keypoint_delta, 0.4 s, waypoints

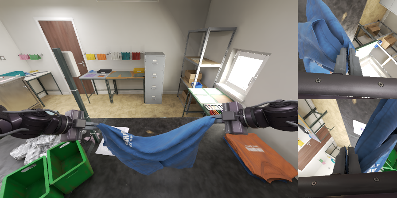R 260 312 324, -52 63 58, -13 61 -78, 3. L -251 356 324, 41 70 58, -14 -58 80, 4. Base. Head 0 32. Camera 830, 0 53 85, 100 0 0

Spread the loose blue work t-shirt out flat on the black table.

R461410499529514506533510514 L496579498500503497499497504 E500501
